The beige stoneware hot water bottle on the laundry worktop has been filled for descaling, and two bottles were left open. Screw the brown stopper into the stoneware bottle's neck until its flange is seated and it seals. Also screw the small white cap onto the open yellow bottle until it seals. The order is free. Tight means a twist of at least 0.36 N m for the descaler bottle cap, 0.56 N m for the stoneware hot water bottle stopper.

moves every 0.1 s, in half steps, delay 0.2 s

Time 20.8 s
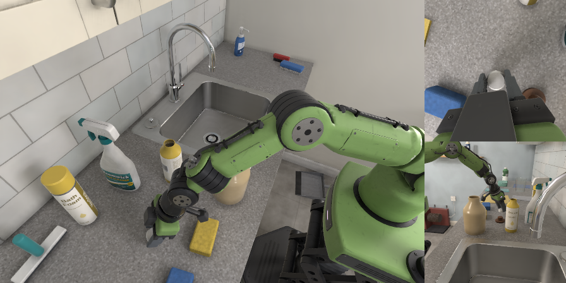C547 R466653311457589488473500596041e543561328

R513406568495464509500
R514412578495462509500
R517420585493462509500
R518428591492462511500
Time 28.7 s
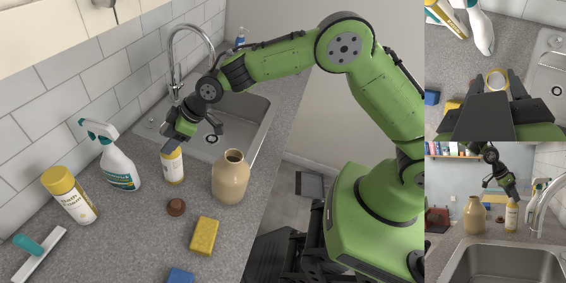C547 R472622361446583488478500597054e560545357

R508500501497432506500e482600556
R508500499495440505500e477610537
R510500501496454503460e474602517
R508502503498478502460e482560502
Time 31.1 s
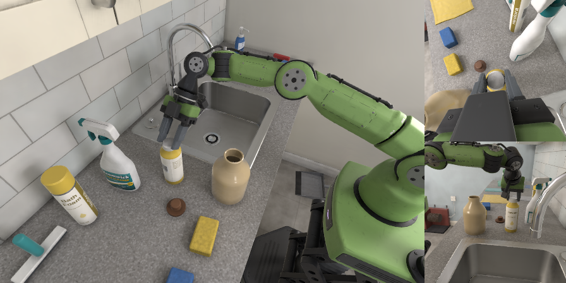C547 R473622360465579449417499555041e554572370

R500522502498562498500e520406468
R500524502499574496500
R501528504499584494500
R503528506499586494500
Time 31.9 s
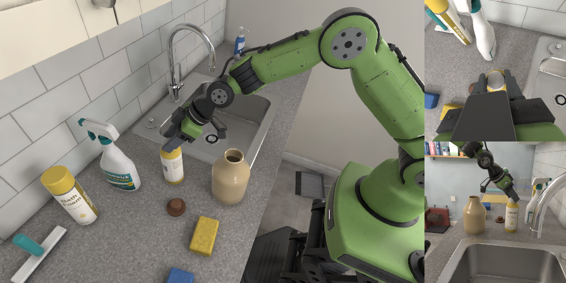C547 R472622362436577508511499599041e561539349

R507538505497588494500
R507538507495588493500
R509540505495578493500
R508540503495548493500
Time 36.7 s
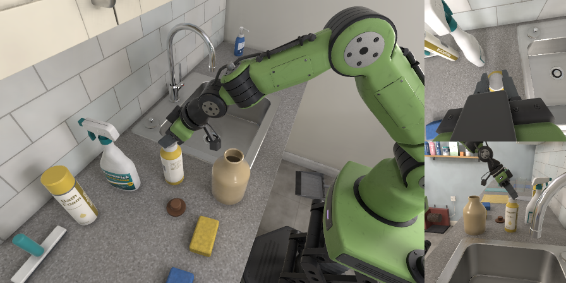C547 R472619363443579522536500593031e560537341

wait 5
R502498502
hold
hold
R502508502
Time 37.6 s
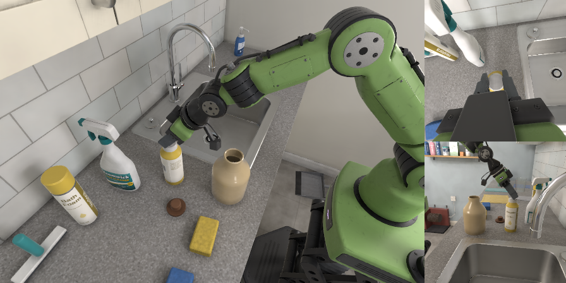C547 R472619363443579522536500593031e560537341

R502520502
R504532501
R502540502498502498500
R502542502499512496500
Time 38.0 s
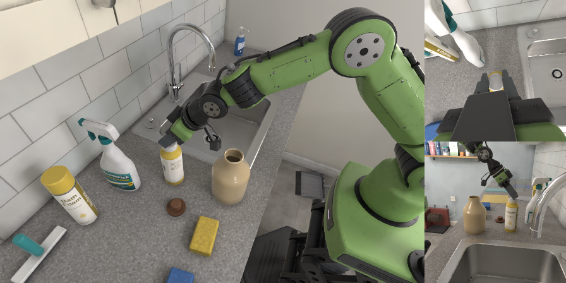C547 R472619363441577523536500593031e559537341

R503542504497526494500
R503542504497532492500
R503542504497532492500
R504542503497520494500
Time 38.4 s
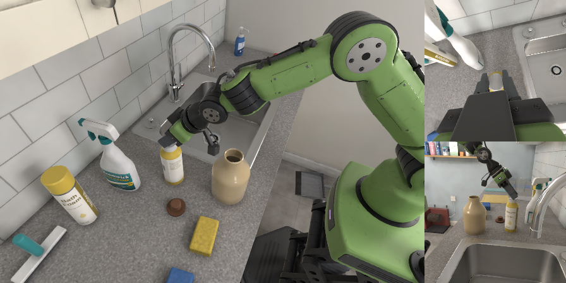C547 R472619364444576532549500587031e557538338

R504542501495508493500
hold
hold
R504530501
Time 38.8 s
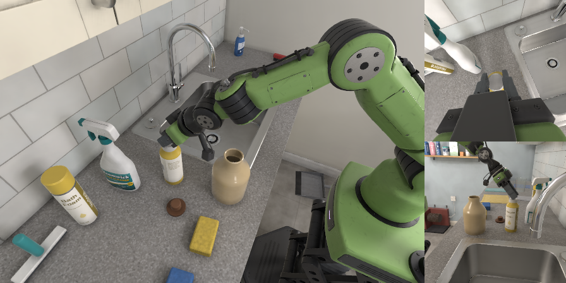C547 R472619364446576536557501582031e556539336

R504516501
R504506501
R504498501
R504492501
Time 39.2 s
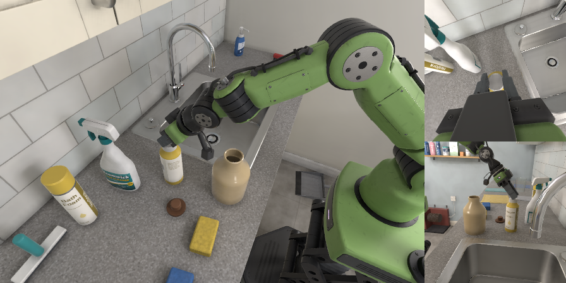C547 R472619364448578535557500582031e556539335

R504488501
hold
R504492499
hold
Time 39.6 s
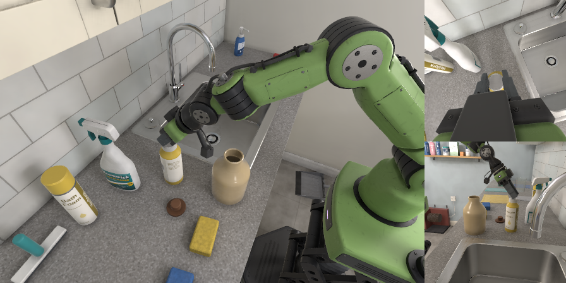C547 R472618364449579535557500582031e557538335

hold
R504486503
R504476497500498498522
R510472467495486491500
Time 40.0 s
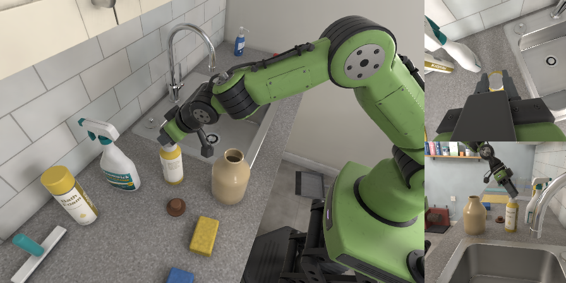C547 R472617364449579535557500582031e557538335

R517478432488470480500
R524500410486456470500
R527530401485444460500
R526562413486436454500
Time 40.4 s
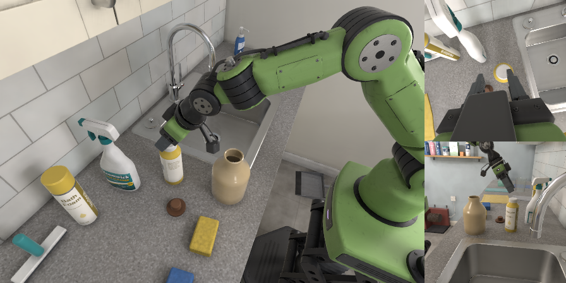C547 R475613351455587520539499592053e560535334

R523586434490434450500
R521596460496440455500
R517592476501450462500
R514580488504462472500
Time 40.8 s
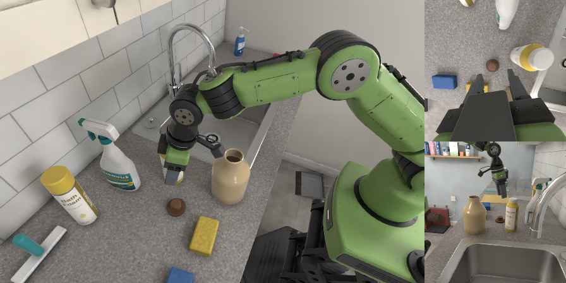C547 R480630336484599499493500600053e550548333

R511566493504474482500
R508552499501486490500
R506538501
R504520503
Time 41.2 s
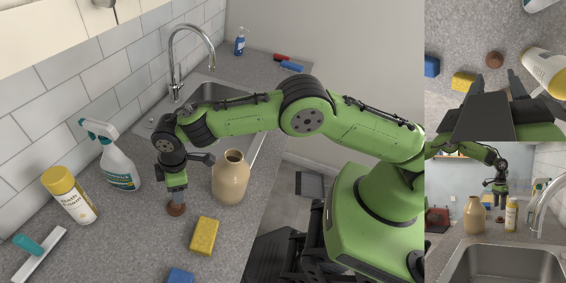C547 R481646334500600500472500596053e542563330

hold
hold
hold
hold
R498516500
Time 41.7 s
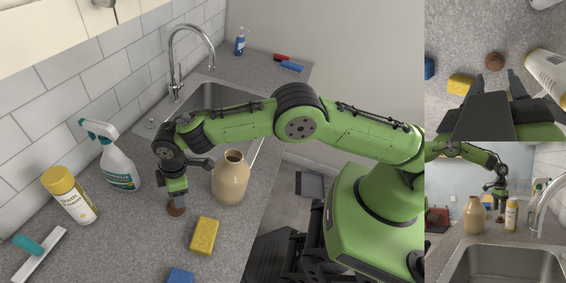C547 R482649334500600500472500596053e542565330

R494534499
R492540497
R494536497
R498530500
R500526500
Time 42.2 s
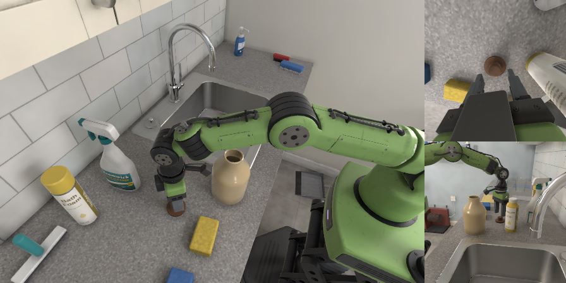C547 R480656334501600500472500596053e540573330

R502520500
R502514500
hold
hold
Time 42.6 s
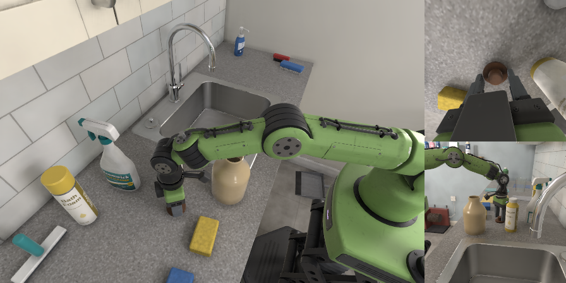C547 R479662334500600500472500596053e539577330

R504496501500500500460
R504498501500500500460
R504498501500500500460
R502496500500500502460
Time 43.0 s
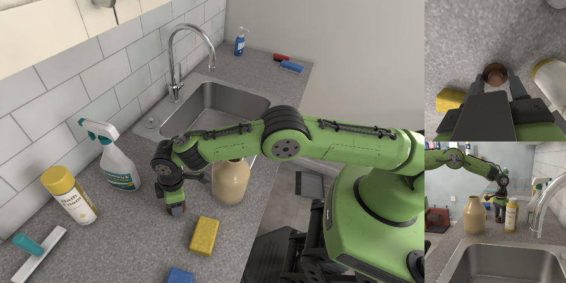C547 R479662334500600500472500596051e539577330

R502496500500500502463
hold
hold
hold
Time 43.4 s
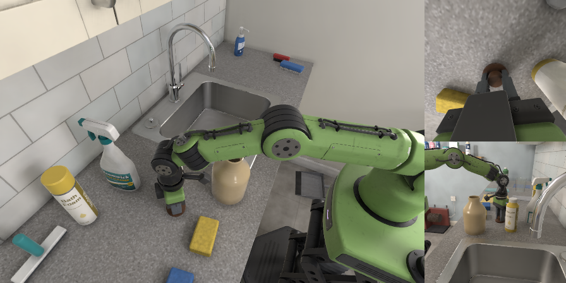C547 R479662333500600500472500596030e539577330

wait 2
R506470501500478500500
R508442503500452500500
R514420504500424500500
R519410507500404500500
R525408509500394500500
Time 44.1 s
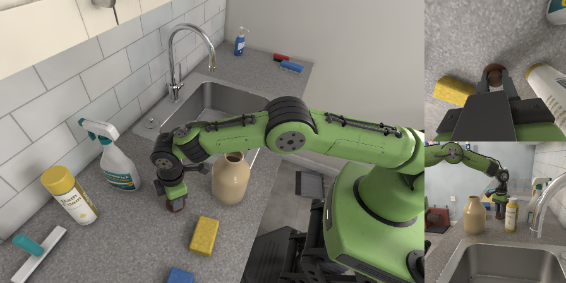C547 R480652334500600500442500581031e541568330

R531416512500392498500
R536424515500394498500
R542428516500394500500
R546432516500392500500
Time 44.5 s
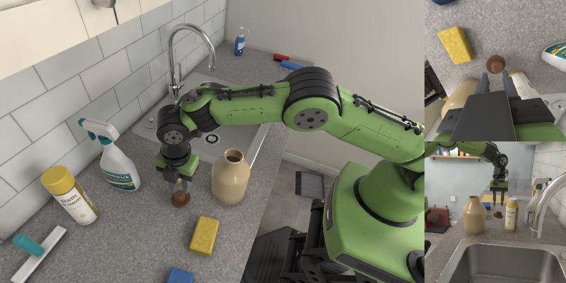C547 R486634336500600500401500514020e546554329

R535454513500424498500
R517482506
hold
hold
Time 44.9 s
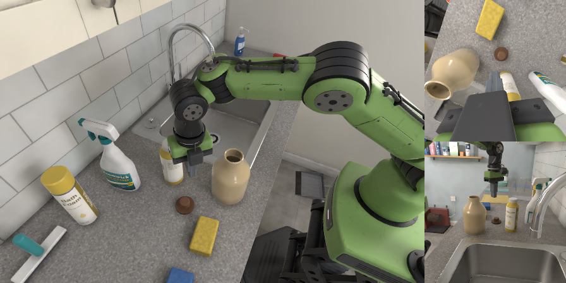C547 R492625339500600500408500461000e551546328

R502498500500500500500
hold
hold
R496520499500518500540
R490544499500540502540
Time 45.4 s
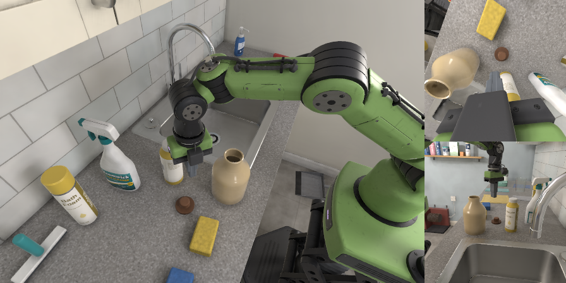C547 R492625339500600500408500461000e550546328

R486560500500558502540
R484566498500570500540
R488564498500564500540
R492554501500550502536
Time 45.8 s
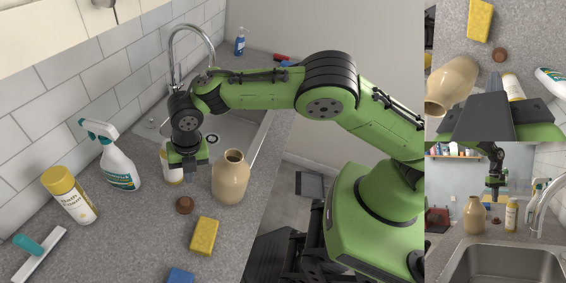C547 R489635338500600500400500493010e546553329

R496542499500532502500
R500530500500514500500
R500516500500504500500
hold
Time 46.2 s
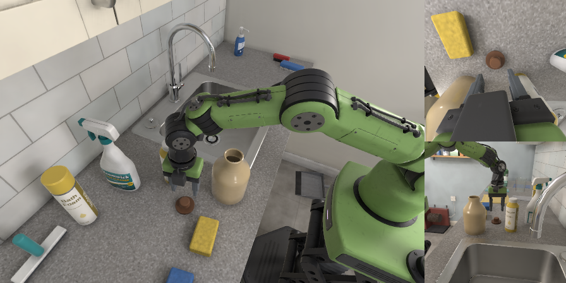C547 R487647338500600500403500526054e544560330

hold
hold
hold
R503514496
R501532490
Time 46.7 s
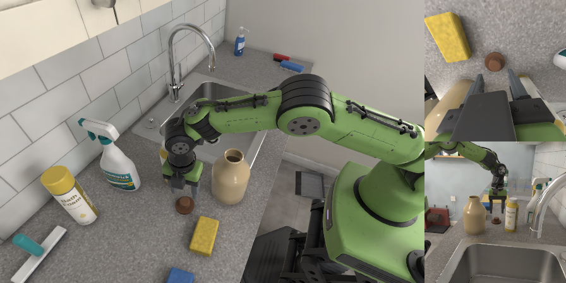C547 R487649338500600500404500527054e543560330

R499540490
R499536492
R503532496
R502526498
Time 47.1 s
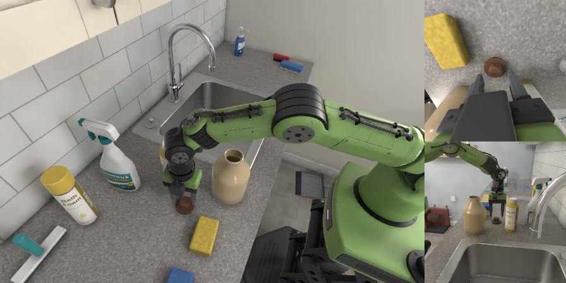C547 R486657336501600500404501527054e542566329

R502520500
R502512500
R504506501
hold
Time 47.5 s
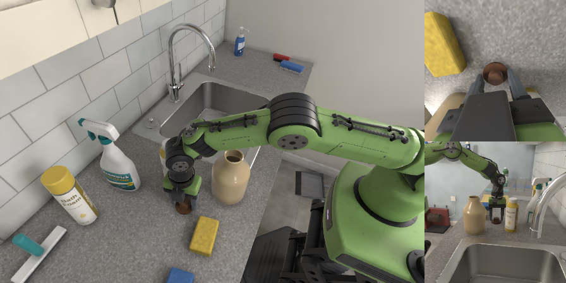C547 R486662335500600500404500527054e541569328

hold
R502496502500500502460
R502496500500500502460
R504498501500500500460
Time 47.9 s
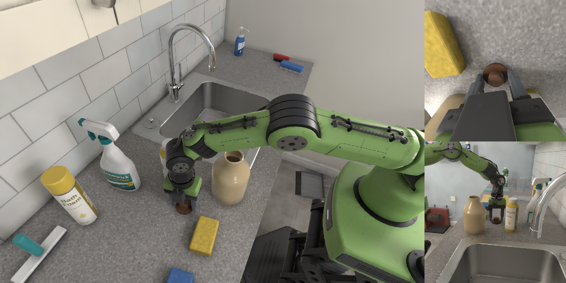C547 R486662335500600500404500527054e541569328

hold
hold
R502496500500500500460
hold
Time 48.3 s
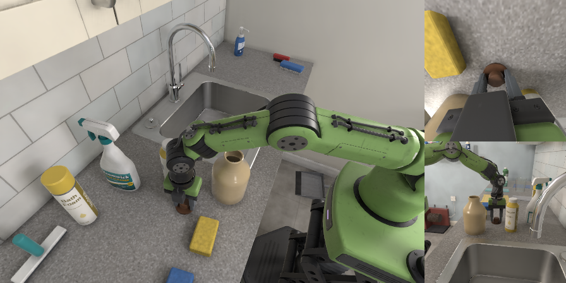C547 R486662335500600500404500527031e541569328

hold
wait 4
R508474501500488502500
R512448502500472502500
R520422501500450500500
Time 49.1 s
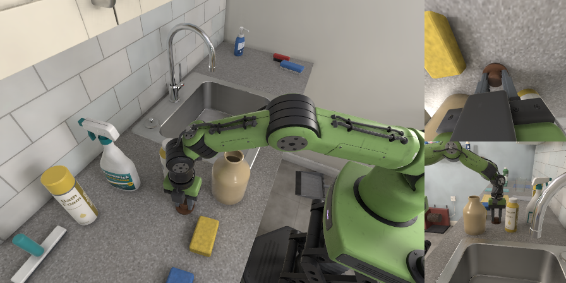C547 R486662335500600500403500526030e541567328

R526404501500432498500
R532394504500418498500
R535392509500410500500
R541394511500404500500
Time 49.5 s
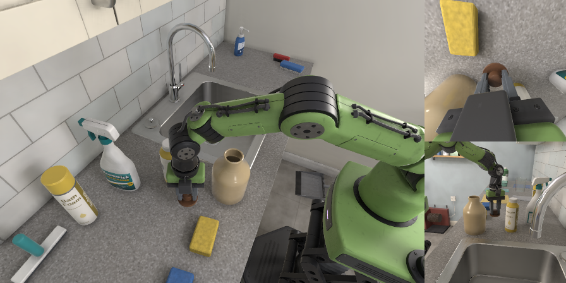C547 R490644336499600500401499484030e546553325

R547398514500402498500
R556402520500404498500
R561408526500408498500
R568422531500420498500
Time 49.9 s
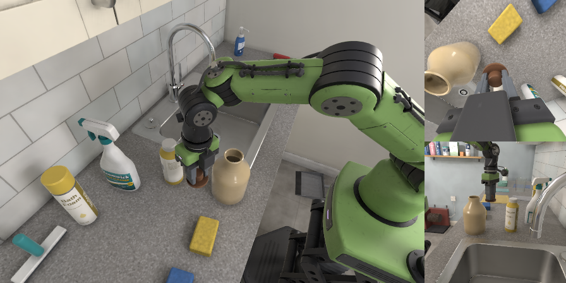C547 R498622338499600500436499423030e555539323

R572442536500432500500
R568466535500452500500
R560486534500472498500
R545506526
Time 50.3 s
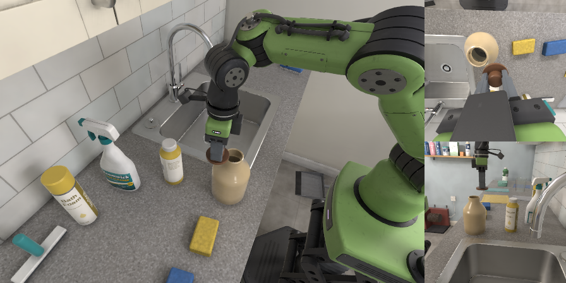C547 R512607345499600500487500401030e564530320

R530516518
R517512510
hold
hold
